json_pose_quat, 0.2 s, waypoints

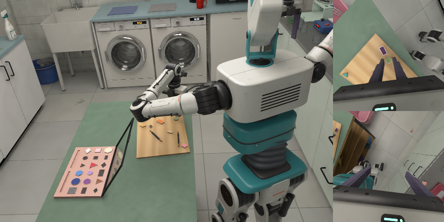R 315 -307 392, 0 0 -100, 0 -100 0, 128. L 458 205 46, 0 0 -100, -81 -59 0, 32. Base. Camera -816 691 963, 79 -27 -55, -37 -92 -8
{"right": {"position": [0.315, -0.307, 0.392], "rotation": [0.000, -1.000, 0.000, 0.000], "gripper": 0.128}, "left": {"position": [0.458, 0.205, 0.046], "rotation": [0.000, -0.892, 0.452, 0.002], "gripper": 0.032}, "base": [0.000, 0.000, 0.000]}

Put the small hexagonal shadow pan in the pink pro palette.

{"left": {"position": [0.456, 0.208, 0.041], "rotation": [0.000, -0.892, 0.453, 0.001]}}
